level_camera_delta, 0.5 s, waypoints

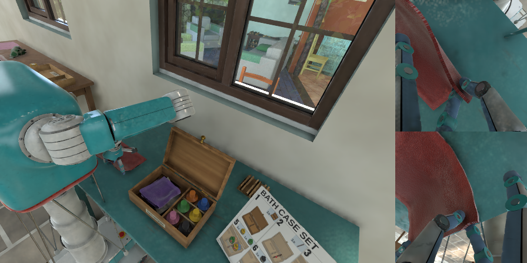R -327 690 616, -24 95 19, -60 1 -80, 0, tips 0 -2 124, 76 0 122, 0 10 125, -75 0 122. L -500 693 744, 24 95 -17, -59 0 -81, 0, tips 0 5 125, 85 0 118, 0 -3 127, -83 0 119. Base. Camera 811, 6 61 79, 100 -10 0

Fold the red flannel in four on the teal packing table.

R483513478498500499500t500525481i500500500m500464470r500500500 L480513478502500503500t500474481i500500500m500540469r497500498 B500500500
